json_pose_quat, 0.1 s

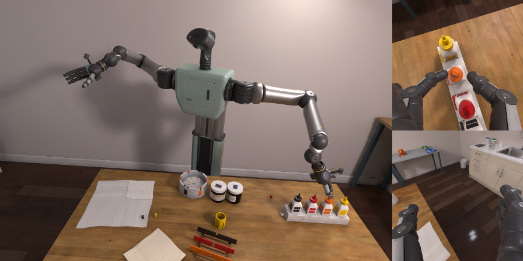R 436 -557 609, 92 -22 -34, -22 -97 3, 126, tips 0 -75 145, 23 74 147, 0 74 147, -23 74 147. L 183 773 190, -6 58 -81, 100 0 -8, 30, tips 0 24 145, 23 -102 129, 0 -23 147, -23 -97 134. Base. Camera 1278 462 1007, -81 -33 -49, -40 92 5
{"right": {"position": [0.436, -0.557, 0.609], "rotation": [0.076, 0.813, -0.082, 0.571], "gripper": 0.126, "thumb": [0.000, -0.075, 0.145], "index": [0.023, 0.074, 0.147], "middle": [0.000, 0.074, 0.147], "ring": [-0.023, 0.074, 0.147]}, "left": {"position": [0.183, 0.773, 0.190], "rotation": [0.241, -0.683, -0.663, -0.189], "gripper": 0.030, "thumb": [0.000, 0.024, 0.145], "index": [0.023, -0.102, 0.129], "middle": [0.000, -0.023, 0.147], "ring": [-0.023, -0.097, 0.134]}, "base": [0.000, 0.000, 0.000]}

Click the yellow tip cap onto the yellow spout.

{"right": {"rotation": [0.076, 0.813, -0.083, 0.571]}, "left": {"position": [0.213, 0.750, 0.210], "rotation": [0.230, -0.719, -0.624, -0.202], "thumb": [0.000, 0.025, 0.145], "index": [0.023, -0.102, 0.130], "middle": [0.000, -0.023, 0.146], "ring": [-0.023, -0.102, 0.129]}}
